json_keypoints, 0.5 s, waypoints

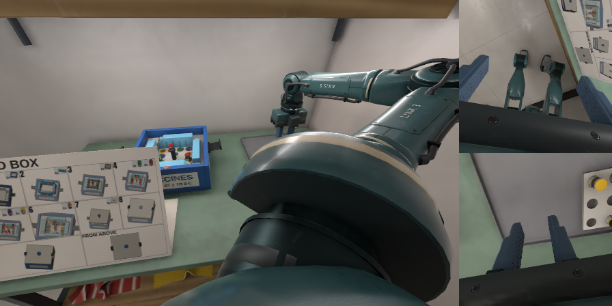R 175 -643 954, -1 -1 -100, -71 -70 1, 31. L 469 103 1190, 0 0 -100, 0 -100 0, 110. Base. Head -59 38. Camera 74 -74 1309, 41 -68 -61, -86 -51 0
{"right": {"points": [176.1, -641.6, 1073.7, 193.6, -624.8, 953.5, 157.1, -660.5, 954.0]}, "left": {"points": [469.5, 102.9, 1309.9, 469.5, 37.9, 1189.9, 469.5, 167.9, 1189.9]}, "base": [0.0, 0.0, 0.000], "head": [-1.031, 0.660]}

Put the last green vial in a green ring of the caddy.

{"right": {"points": [-7.1, -719.9, 1068.7, 8.7, -703.3, 948.2, -28.4, -738.5, 949.3]}, "left": {"points": [469.5, 103.0, 1309.8, 469.5, 38.0, 1189.8, 469.5, 168.0, 1189.8]}, "base": [0.0, 0.1, 0.000]}
